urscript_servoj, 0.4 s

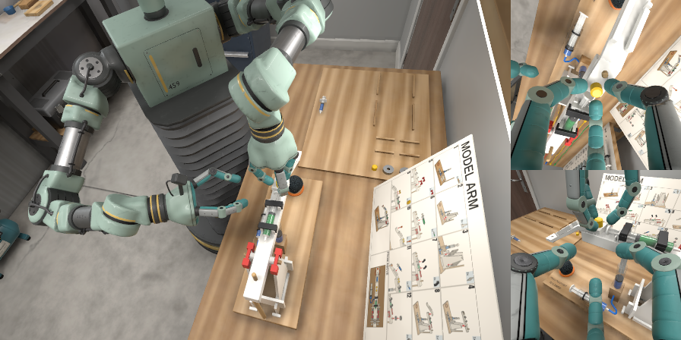R joints 56 45 -47 105 -83 51 -111, 545 -68 237, 27 94 -22, 80 -35 -49, 53, tips 0 -35 147, 30 18 147, -30 17 146. L joints 115 7 -106 67 -100 106 126, 577 21 255, 7 2 -100, -24 97 0, 24, tips 0 20 146, 18 -10 146, -17 -10 146. Torso joints 360. Base. Camera 896 -141 799, -56 20 -81, 50 85 -13
servoj([0.9793, 0.7898, -0.8182, 1.8356, -1.4477, 0.8827, -1.9345]) # right
rq_move(159) # right
set_thumb([0.000, -0.035, 0.147]) # right
set_index([0.030, 0.018, 0.147]) # right
set_middle([-0.030, 0.017, 0.146]) # right
servoj([2.0156, 0.1236, -1.8542, 1.1634, -1.7390, 1.8470, 2.2032]) # left
rq_move(212) # left
set_thumb([0.000, 0.020, 0.146]) # left
set_index([0.018, -0.010, 0.146]) # left
set_middle([-0.017, -0.010, 0.146]) # left
set_torso([0.360])
set_base([0.000, 0.000, 0.0000])

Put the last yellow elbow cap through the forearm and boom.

rq_move(158) # right
set_index([0.031, 0.017, 0.147]) # right
servoj([2.0431, 0.1132, -1.8567, 1.1333, -1.7279, 1.8793, 2.1675]) # left
rq_move(211) # left
set_index([0.017, -0.010, 0.146]) # left
set_base([0.000, 0.000, -0.0001])
